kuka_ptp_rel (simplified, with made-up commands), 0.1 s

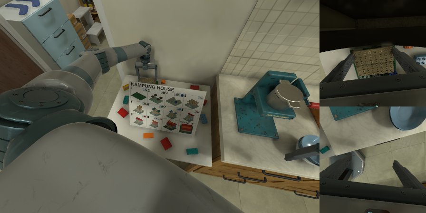R joints 122 65 -136 130 89 -69 61, 443 -360 311, 0 0 -100, 0 -100 0, 128. L joints 53 46 -66 55 71 -72 36, 655 522 50, 0 0 -100, 49 -87 0, 121. Torso joints 829. Base. Head 34 58. Camera 112 38 799, 43 30 -85, 56 -83 0

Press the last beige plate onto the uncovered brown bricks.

L: PTP_REL {A1 -0.03, A2 0.08, A3 0.06, A4 -0.13, A5 0.06, A6 0.03, A7 -0.22}
L: GRIP(110.5)
